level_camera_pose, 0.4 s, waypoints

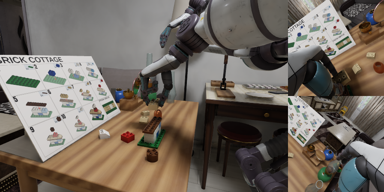R 176 -71 978, 0 100 0, -100 0 8, 119, tips 21 -14 152, 30 130 154, 6 130 155. L 38 152 573, -2 100 1, 96 2 -29, 12, tips 26 -36 153, 23 -81 154, 9 -56 79. Camera 1024, 0 23 97, 100 -1 0
R544482495500600500400500508119t500500500i500500500m500500500 L510538393498600501596502471012t500500500i500500500m500500500

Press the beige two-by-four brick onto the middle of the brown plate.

L509542379498600500596502473000t502466487i505533487m500501501
